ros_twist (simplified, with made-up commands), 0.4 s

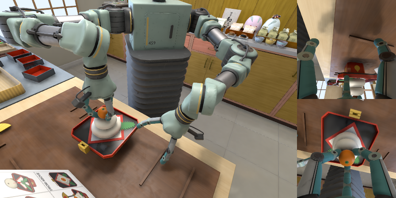R 452 -286 158, 1 0 -100, -88 -48 0, 31, tips 0 -23 146, 22 12 145, -18 14 145. L 517 -104 64, -22 -34 -91, 98 -7 -20, 142, tips 0 82 147, 71 -41 147, -73 -42 145. Base. Camera 825 -236 515, -75 20 -63, 22 97 5

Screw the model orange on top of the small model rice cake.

right_twist: {linear: {x: 0.001, y: -0.002, z: 0.009}, angular: {x: 0.00, y: 0.00, z: 0.08}}
right_gripper: {position: 0.017}
right_thumb: {thumb_x: 0.000, thumb_y: 0.000, thumb_z: 0.000}
right_index: {index_x: 0.000, index_y: 0.000, index_z: 0.000}
right_middle: {middle_x: 0.000, middle_y: 0.000, middle_z: 0.000}
left_twist: {linear: {x: 0.006, y: 0.003, z: 0.008}, angular: {x: -0.05, y: 0.03, z: 0.01}}
left_gripper: {position: 0.134}
left_thumb: {thumb_x: 0.000, thumb_y: 0.000, thumb_z: 0.000}
left_index: {index_x: 0.000, index_y: 0.000, index_z: 0.000}
left_middle: {middle_x: 0.003, middle_y: 0.004, middle_z: 0.002}
cmd_vel: {linear: {x: 0.000, y: 0.000}, angular: {z: 0.000}}
